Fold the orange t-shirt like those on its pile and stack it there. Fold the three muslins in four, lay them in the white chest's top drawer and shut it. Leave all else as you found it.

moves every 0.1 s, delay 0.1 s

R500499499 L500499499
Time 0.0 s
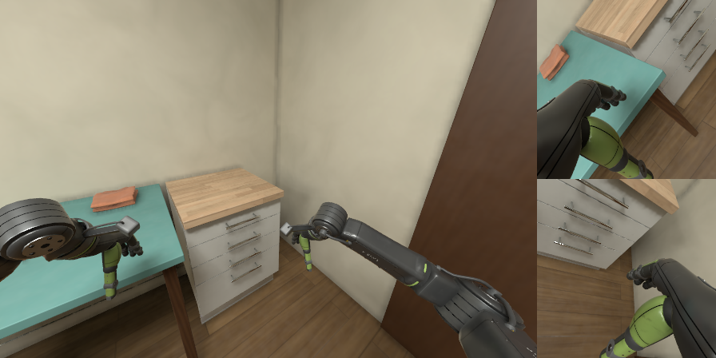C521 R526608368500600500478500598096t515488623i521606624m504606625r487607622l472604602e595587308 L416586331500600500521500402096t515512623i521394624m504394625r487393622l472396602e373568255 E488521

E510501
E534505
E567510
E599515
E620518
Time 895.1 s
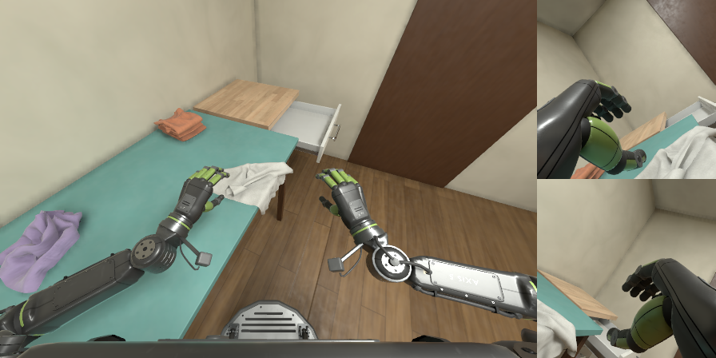C548 R537598333470550581483413547055t515512624i521582625m504582626r487582621l473584610e626581256 L466599335534553578478585452055t515488624i521418625m504418625r487417622l473416609e379598245 E500548

hold
hold
hold
B500498502
B501494506
B501488513
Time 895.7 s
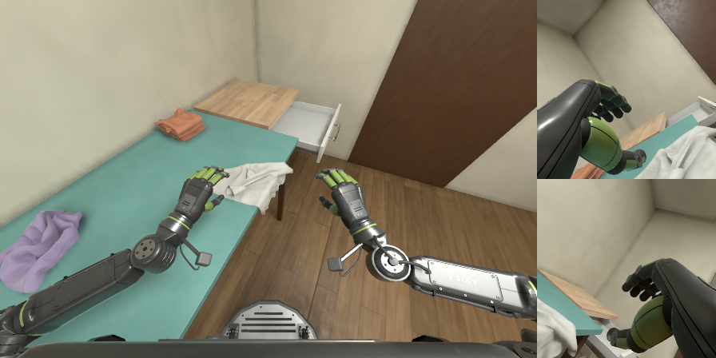C548 R537599333470550581483413547055t515512624i521582625m504582626r487582621l473584610e626581256 L466599335534553578478585452055t515488624i521418625m504418625r487417622l473416609e380598245 E500548

B502481521
B503474528
B504468534
R502500500 B505463540
B506457546
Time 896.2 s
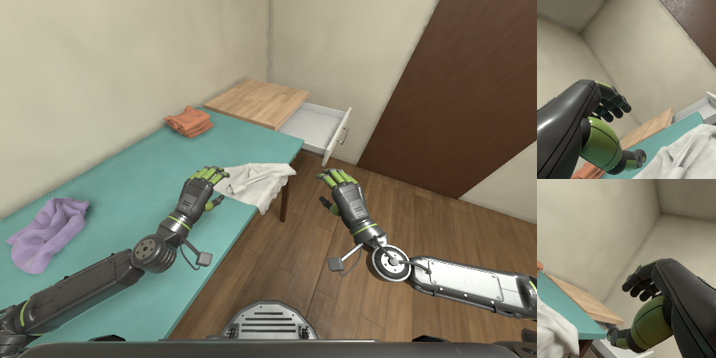C548 R537599333470550581483413547055t515512624i521582625m504582626r487582621l473584610e629581258 L467599335534553578478585452055t515488624i521418625m504418625r487417622l473416609e382598244 E500548

B507452552
B508448557
B508444561
B509441564
B510438568
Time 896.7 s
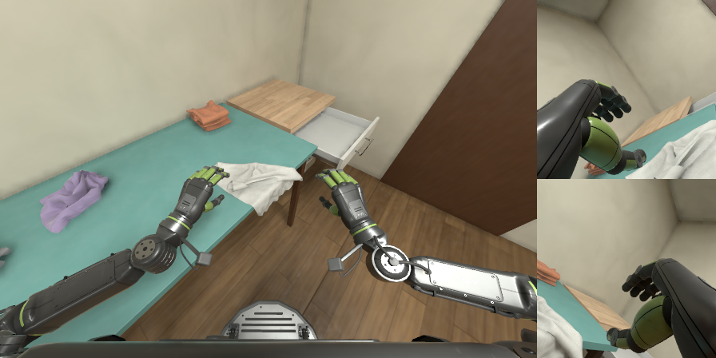C548 R537599333470550581483413547055t515512624i521582625m504582626r487582621l473584610e626581257 L466599335534553578478585452055t515488624i521418625m504418625r487417622l473416609e380598245 E500548

B510436570
B510434571
B511433573
B511433574
B511434573
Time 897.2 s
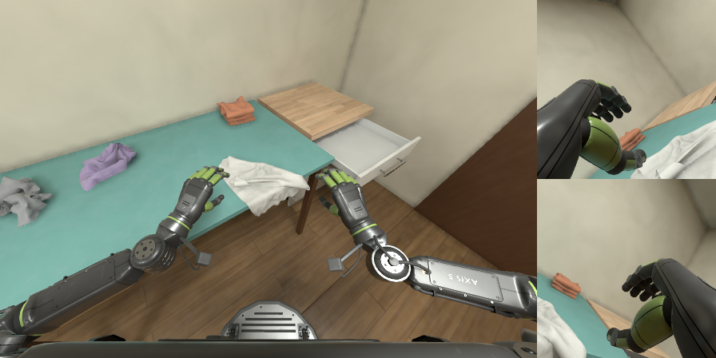C548 R537598333470550581483413547055t515512624i521582625m504582626r487582621l473584610e626582257 L466599335534553578478585452055t515488624i521418625m504418625r487417622l473416609e379598246 E500548

B511435570
B510435570
B509439567
B509442564
B509445560
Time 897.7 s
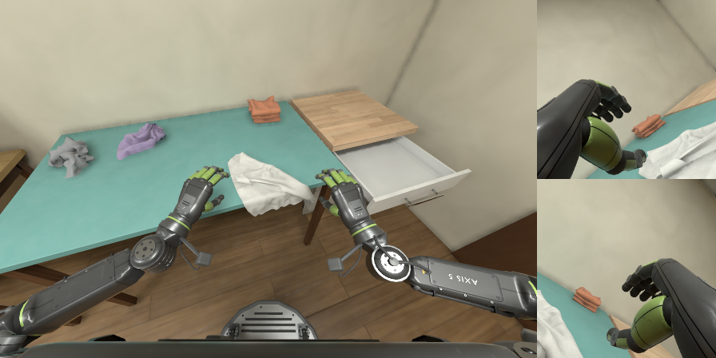C548 R537599333470550581483413547055t515512624i521582625m504582626r487582621l473584610e628581260 L466599335534553578478585452055t515488624i521418625m504418625r487417622l473416609e382598243 E500548

B508448556
B507452552
B506458546
B504463540
B503469533
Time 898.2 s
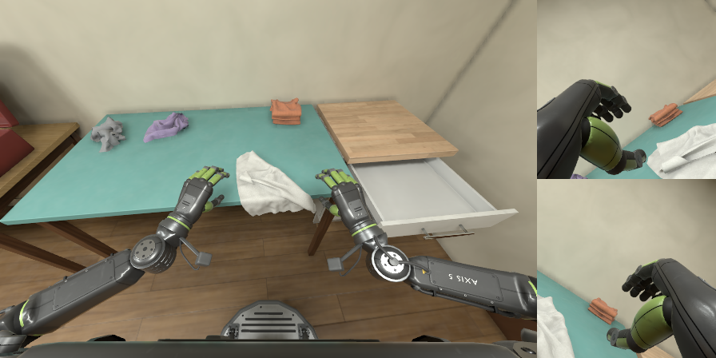C548 R536599333470550581483413547055t515512624i521582625m504582626r487582621l473584610e625581256 L466599335534553578478585452055t515488624i521418625m504418625r487417622l473416609e378598245 E500548

B503475527
B503481520
B502488514
B500495506
hold
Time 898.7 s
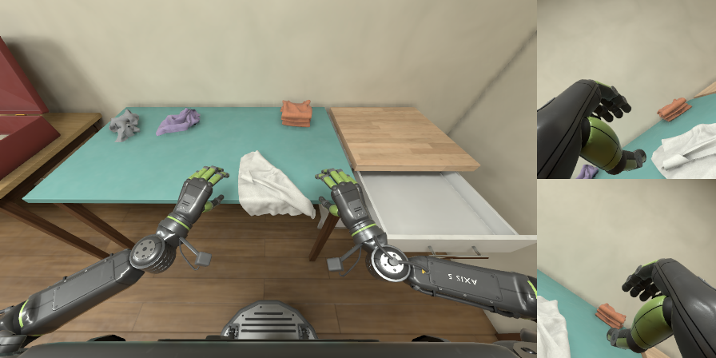C548 R536599333470550581483413547055t515512624i521582625m504582626r487582621l473584610e625582256 L466599335534553578478585452055t515488624i521418625m504418625r487417622l473416609e378598245 E500548

hold
hold
hold
hold
R500502500 L500502500
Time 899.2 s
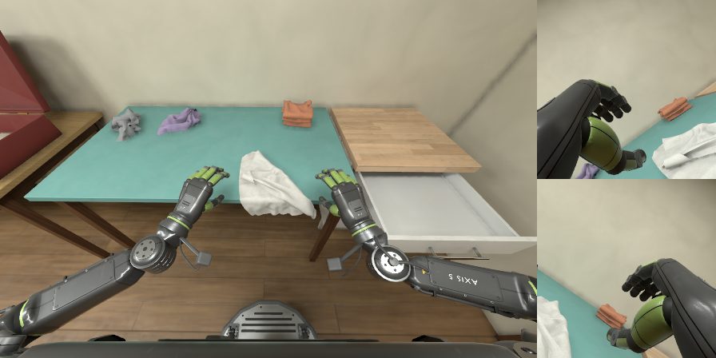C548 R537599333470550581483413547055t515512624i521582625m504582626r487582621l473584610e626581256 L466599335534553578478585452055t515488624i521418625m504418625r487417622l473416609e379598245 E500548

R500508500e500509500 L500508500e500509500
R499515499e500517500 L500516500e500517501
R500521499e500522500 L500522499e500522499
R500525500e499523500 L499525499e501523497
R500523500e499522500 L500523500e501522498
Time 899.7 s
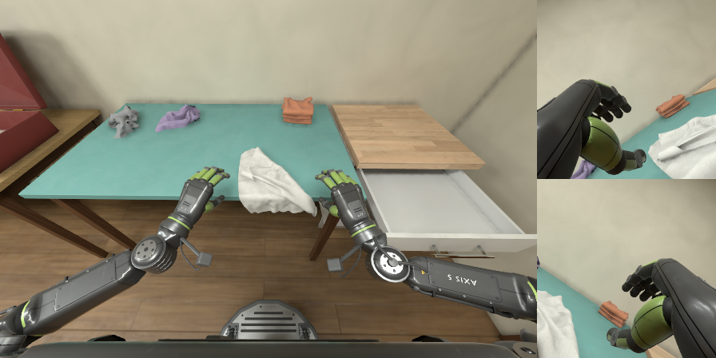C548 R537599333470550581483413547055t515512624i521582625m504582626r487582621l473584610e626582256 L466600335534553578478585452055t515488624i521418625m504418625r487417622l473416609e380598245 E500548

R500519500e500520500 L500519500e500520500
R500519500e500520500 L500519500e499519501
R500520500e500520500 L499520500e500520500
R500519500e500520500 L499519500e500520500
R500520500e500520500 L500519500e500520501
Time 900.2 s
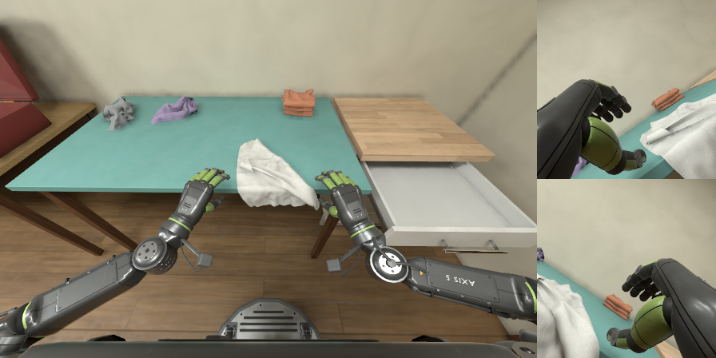C548 R537600333470550581483413547055t515512624i521582625m504582626r487582621l473584610e626582256 L466601335534553578478585452055t515488624i521418625m504418625r487417622l473416609e380599244 E500548

R500518500e500520500 L500518501e500519501
R500514500e501518500 L500514501e499517502
R499507500e501511501 L500507500e498511503
hold
hold
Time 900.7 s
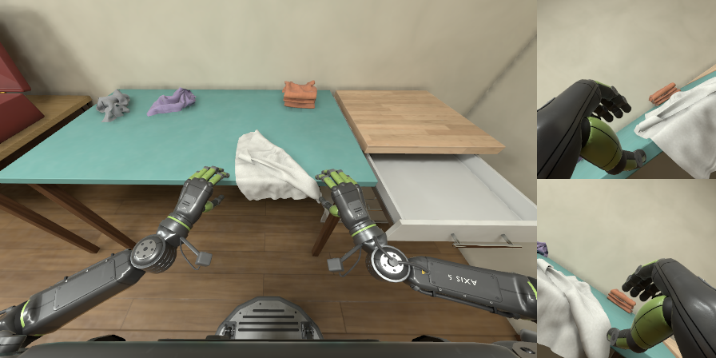C548 R537599333470550581483413547055t515512624i521582625m504582626r487582621l473584610e626582256 L466599335534553578478585452055t515488624i521418625m504418625r487417622l473416609e379598245 E500548

hold
hold
hold
R500503500 L500503500
R500510500e500509499 L500510500e500509500
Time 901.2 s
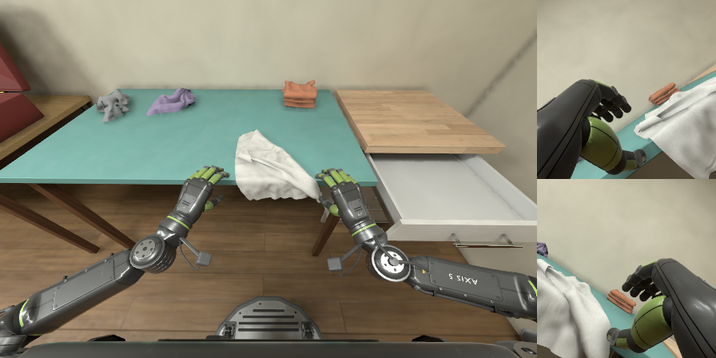C548 R537599333470550581483413547055t515512624i521582625m504582626r487582621l473584610e626581257 L466599335534553578478585452055t515488624i521418625m504418625r487417622l473416609e379598245 E500548

R500517500e500517500 L500517500e500518500
R500523500e500522500 L500523500e501523499
R500524500e499523499 L500524500e501523498
R500523500e499522499 L500523500e501522499
R500520501e500520500 L500520501e500520500
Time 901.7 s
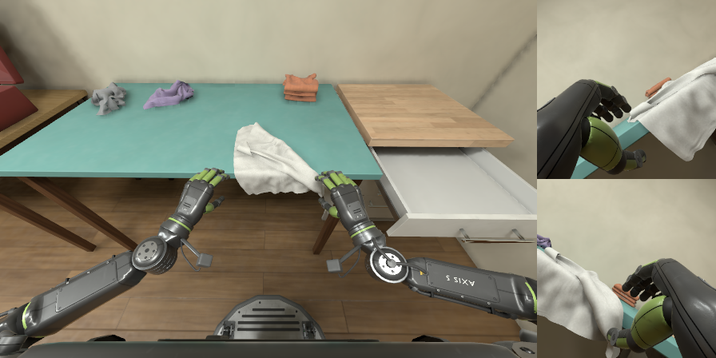C548 R537600333470550581483413547055t515512624i521582625m504582626r487582621l473584610e626581256 L466601335534553578478585452055t515488624i521418625m504418625r487417622l473416609e380597245 E500548

R500518501e500519500 L499518501e499519501
R500518500e500519500 L499518500e499519501
R500515500e501518500 L500515500e498518502
R500508500e501512500 L500509500e499512503
hold
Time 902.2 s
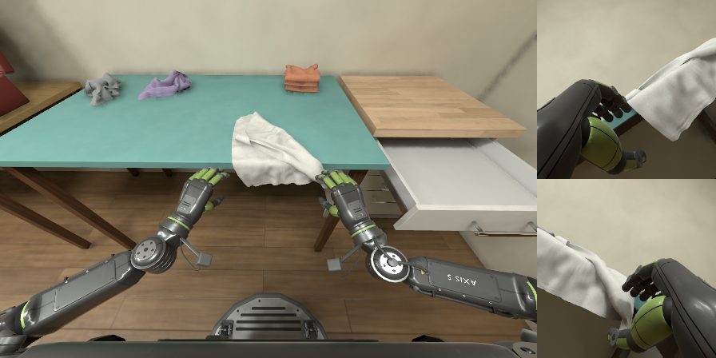C548 R537599333470550581483413547055t515512624i521582625m504582626r487582621l473584610e626581256 L466599335534553578478585452055t515488624i521418625m504418625r487417622l473416609e379597245 E500548

hold
L500500501
hold
Rt500502500i500499500m500498500r500499500 Lt500498500i500501500m500501500r500501500l500502500
R500502500502500501500t500506500i500495500m500495500r500495500l500496500 L501501500502500499500t500494500i500505500m500505500r500505500l500506500
R501503498504500501500m500495500 L501502499504500498500
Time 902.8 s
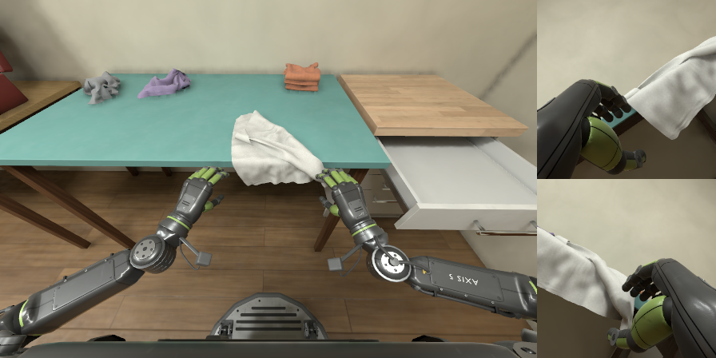C548 R537598333470550581483413547055t515512624i521582625m504582626r487582621l473584610e626581256 L466599335534553578478585452055t515488624i521418625m504418625r487417622l473416609e379598245 E500548

R503505496507500502500i500495500m500495500r500495500 L501505498507500496500t500499500i500501500m500501500r500505500
R504506494509500504500t500503500i500498500m500498500l500497500 L501507498510500495500t500495500i500502500m500501500
R503507494510500504500t500509498i500496499m500497499 L502509498511499495500t500501500i500501500
R503508495511500504500t499500500i500499500m500500499 L502509498511499495500t500494500i500504500m500503500
R504508495511500504500t500498500 L503509499511499495500t500499500i500501500m499500500
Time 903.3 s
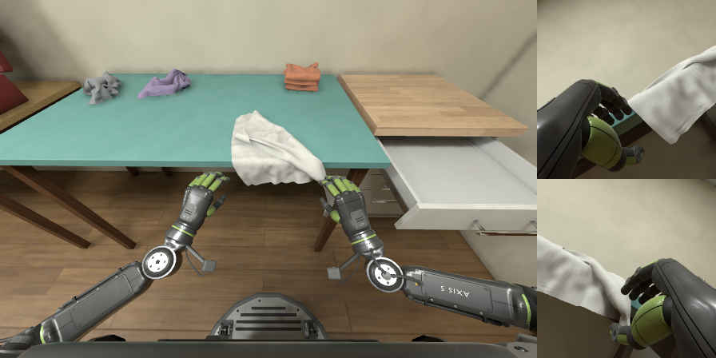C548 R538601331468537587488407534041t515520624i521576625m504576625r487576621l473579610e625585254 L467601334537538585485592465044t515482624i521423625m504422625r487423622l472421609e387608236 E500548

R504508496511500504500 L504508499512499495500t500493499i500504500m500501500
R504508497511500504500 L504508499512499495500t500502500i500499500
R504508497511499504500t500499500m500500501 L504508499511499496500i500499500
R504508498511499504500 L504508499511499496500
R504509499511500504500 L504509500512499495500
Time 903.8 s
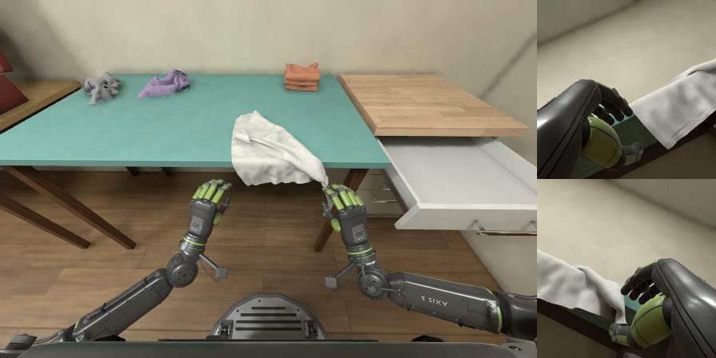C548 R540604328465514593495401513043t515518624i521575625m504576625r487576621l473578610e622591253 L469605334537516591494599486041t515480624i521425625m504424625r487423622l472422609e393613237 E500548

R504509500511500504500 L504509501512498495500
R504509500511500504500 L505509501511498496500
R504509501511500504500 L505509500511498496500
R504508501511499504500 L505509501511498496500
R504508501511499504500 L506509502511498496500
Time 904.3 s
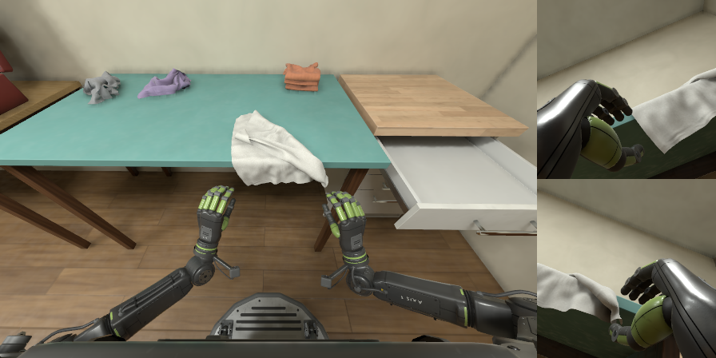C548 R543608328465491593503400492043t515518624i521575625m504576626r487576621l473578610e616599255 L471609334534491593503600508043t515482624i521424625m504424625r487423622l472422609e401619242 E500548

R505509502510499504500 L506509502511497496500
R505509502511499505500 L507509502511497496500
R505509502511499505500 L508509502511497496500
R504510502511500504500 L508509502511496496500
R504509502511500504500 L508509503511496497500
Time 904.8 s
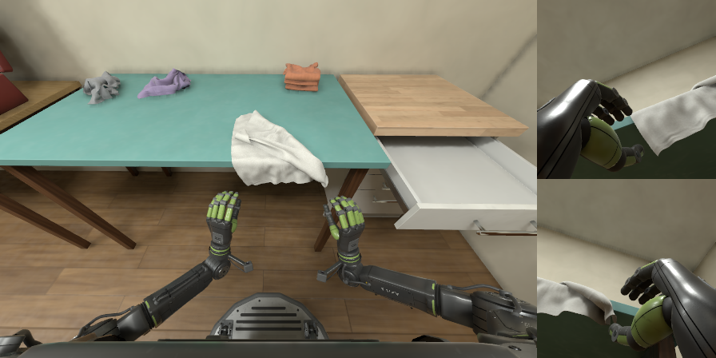C548 R545613328464468588512405471043t515518624i521575625m504576626r487576621l473578610e609607259 L475614334528468591509595530043t515482624i521424625m504424625r487423622l472422609e414626249 E500548

R504507502509499504500 L507508503510497498500
R503505502506499503500 L505506502507498498500
R501503501504500502500 L502503501
L500500501501500499500
hold
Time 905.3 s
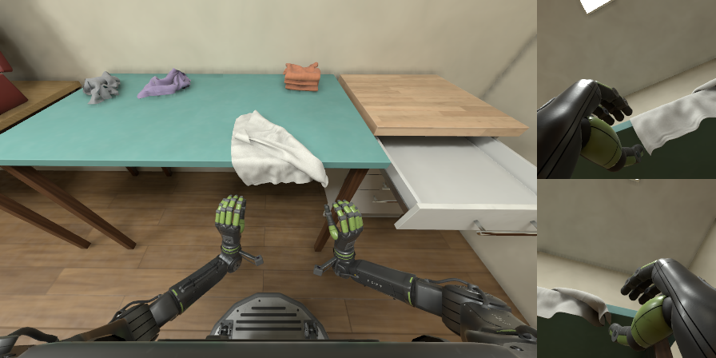C548 R547616328466453581518412457043t515518624i521575625m504576626r487576621l473578610e601612263 L478617335522454586511589545043t515482624i521424625m504424625r487423622l472422609e425628255 E500548

L500500500
hold
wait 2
R499500501 L499500500
hold
hold
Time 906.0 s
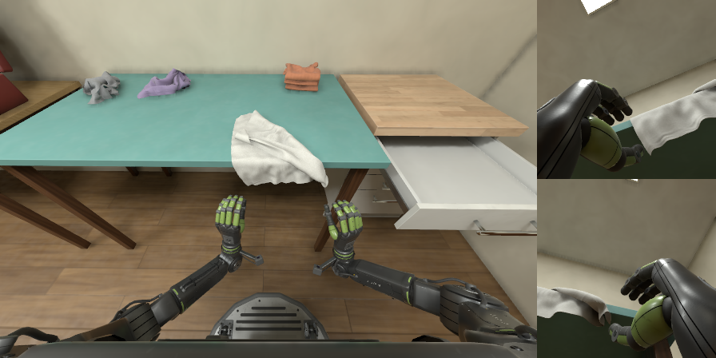C548 R547616329466453582518412457043t515518624i521575625m504576626r487576621l473578610e601612263 L478617335522453586512588545043t515482624i521424625m504424625r487423622l472422609e425628255 E500548

L499499501t500501500i500499500m500499500r500499500l500499500
R500497501 L500498502t500506500i500494500m500494500r500494500l500494500
R499495502 L501497503501499500500
R499494504 L502496505502499500500
R499493504 L502496506502500500500
R499493504 L502496507
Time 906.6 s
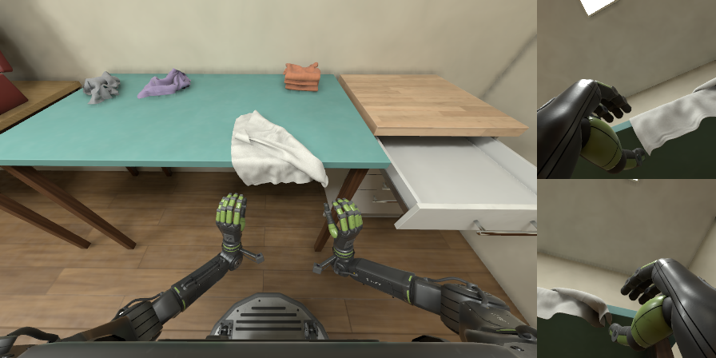C548 R547614330466453582518412457043t515518624i521575625m504576626r487576621l473578610e601612263 L478616336521452585511588547054t515487624i521419625m504419625r487418622l472416609e426628257 E500548

R498493504 L502496507501500500500
R498493505 L502496507502500499500
R499493505 L502496507
R499493504500499500500 L502497507501500500500
R499493504 L501497507501500500500
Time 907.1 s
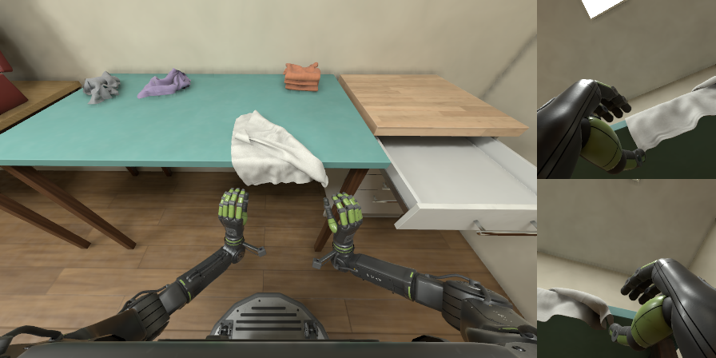C548 R547611332466453582518412457043t515518624i521575625m504576626r487576621l473578610e602611264 L480614340521449584512586549054t515488624i521418625m504418625r487417622l472416609e429628261 E500548

R498494504 L501498507502500500500
R498494504 L501498507
R498494504 L501499508501500499500
R499494504 L501499508501500499500
R499495504 L501499509
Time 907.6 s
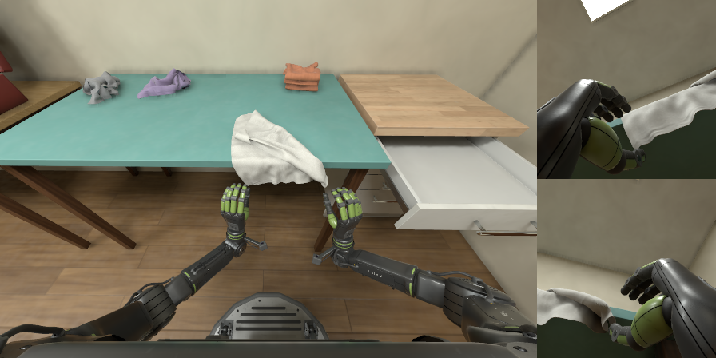C548 R546608334465453581519412457043t515518624i521575625m504576626r487576621l473578610e603610266 L481613344521447582513585552054t515488624i521418625m504418625r487417622l472416609e432627265 E500548

R498495504 L501499510502500500500
R498495504 L501499510
R498495504 L501499509501500499500
R498495504 L500499506
R499495504 L500499504
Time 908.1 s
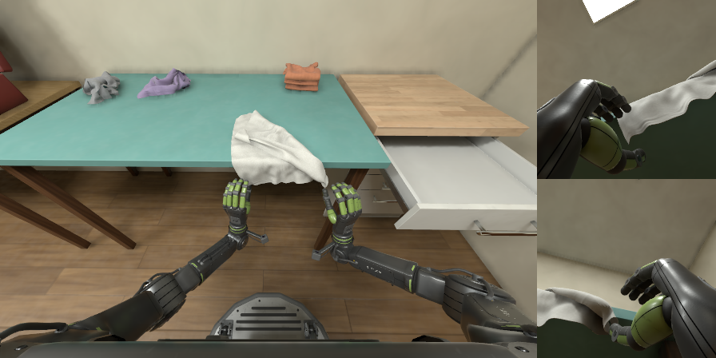C548 R545605337465453581519412457043t515518624i521575625m504576626r487576621l473578610e603609267 L481613349521444581513583554054t515488624i521418625m504418625r487417622l472416609e437625270 E500548

R499495503 L500498502
R499495503 L500496501
R499496503 L499494500
R500496503 L499492499
R500496503 L499490499
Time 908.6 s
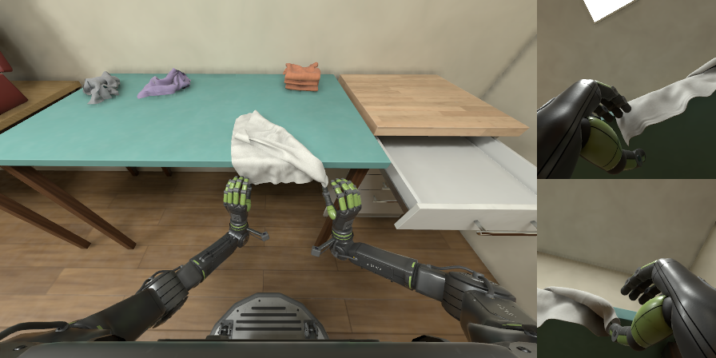C548 R545603338465453581519412457043t515518624i521575625m504576626r487576621l473578610e603608268 L482612350520444581514583554054t515488624i521418625m504418625r487417622l472416609e437625271 E500548

R499497503 L499490499
R499497503 L499489499501500500500
R499496502 L500490500
R500495502 L500491500
R500495502 L499493499
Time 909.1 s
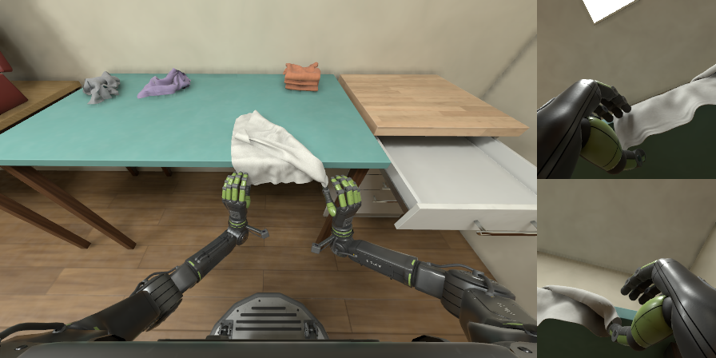C548 R545602340465453581519412457043t515518624i521575625m504576626r487576621l473578610e603608268 L482606350521444580513583554054t515488624i521418625m504418625r487417622l472416609e434625270 E500548

R499494501 L499494498e494499500
R499492501 L499496496
R500491501 L499496495
R500491500 L499497494
R499493500 L499498494
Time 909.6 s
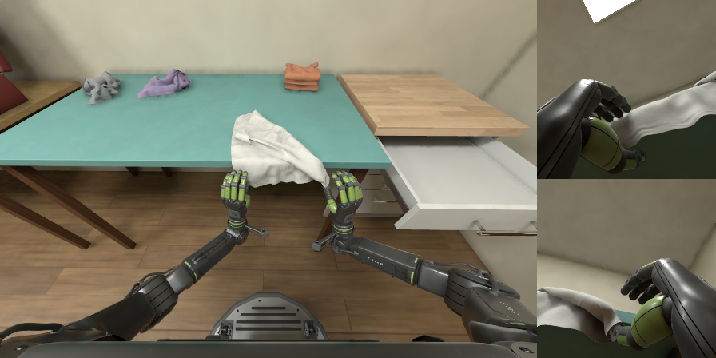C548 R545599341465453581519412457043t515518624i521575625m504576626r487576621l473578610e604606269 L481604349521444580513583554054t515488624i521418625m504418625r487417622l472416609e431625269 E500548

R499495500 L499499496
L500499498
hold
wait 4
R499499499
hold
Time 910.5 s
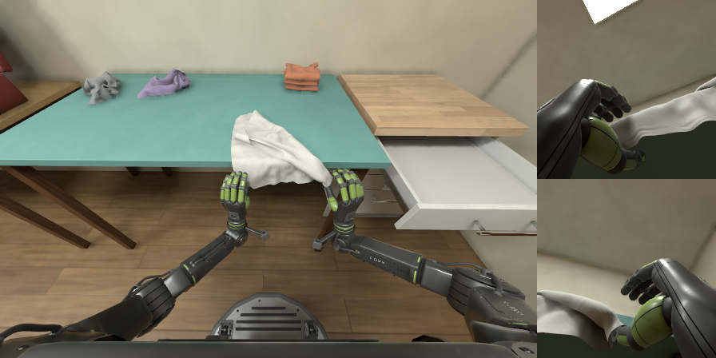C548 R545597341465453581519412457043t515518624i521575625m504576626r487576621l473578610e605606269 L481603347521444580513583554054t515488624i521418625m504418625r487417622l472416609e430625267 E500548

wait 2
Rt500505500i500495500m500494500r500495500l500497500 Lt500494500i500505500m500505500r500505500l500506500
L499500499
Ri500495500m500494500r500495500 Lt500494500i500505500m500505500r500505500
Rt500504500i500495500m500494500r500495500l500497500 Lt500496500i500505500m500505500r500505500l500505500
Rt500504500i500495500m500494500r500495500l500497500 Lt500496500i500505500m500505500r500505500l500506500
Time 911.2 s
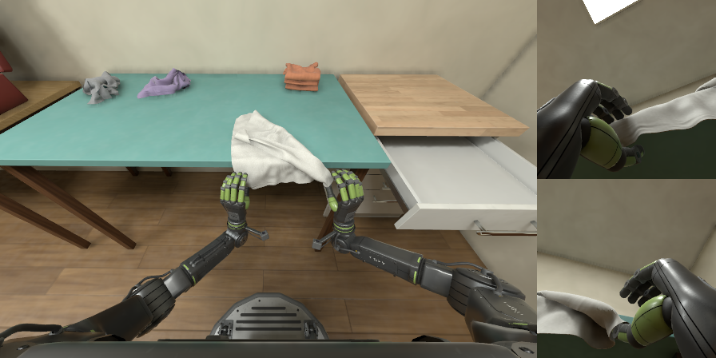C548 R545597341465453581519412457033t515522624i521570625m504570626r487571621l472575610e605606269 L481603347521444580513583554044t515482624i521423626m504423625r487422622l472422609e430626267 E500548

Ri500495500m500494500r500495500l500496500 Li500505500m500505500r500505500
Rt500504500i500494500m500494500r500495500l500496500 Lt500496500i500505500m500505500r500505500l500505500
Rt500504500i501494500m500494500r500495500l500496500 Lt500496500i500505500m500505500r500505500l500505500
Rt500504500i501494500m500494500r500495500l500495500 Lt500496500i500505500m500505500r500505500l500505500
Rt500504500i500494500m500494500r500495500l500495500 Lt500496500i500506500m500505500r500505500l500505500
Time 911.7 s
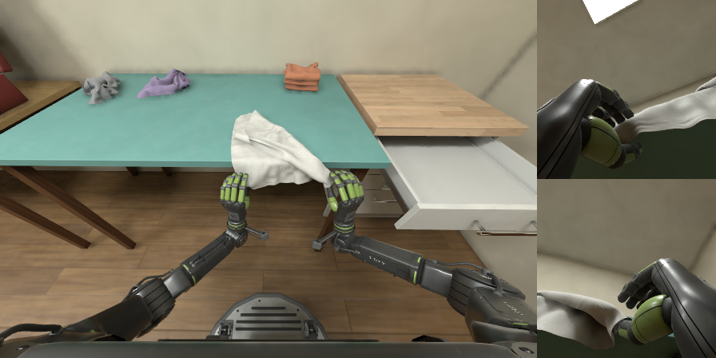C548 R545597341465453581519412457018t515528624i521562626m504560626r487563621l472569610e605606269 L481603347521444580513583554030t515477624i521431626m504431625r487430622l472430609e430626267 E500548

Rt500504500i500494500m500494500r500495500l500494500 Lt500496500i500506500m500505500r500505500l500505500
Rt500504500i500494500m500494500r500495500l500494500 Lt500495500i500506500m500505500r500505500l500505500
Rt500505500i500494500m500494500r500495500l500494500 Lt500495500i500506500m500505500r500505500l500505500
Rt500505500i500494499m500494499r500495500l500494500 Lt500495500i500506500m500505500r500505500l500505500
Rt499505500i500493499m500494499r500495500l500494499 Lt500495500i500506500m500505500r500506500l500505500
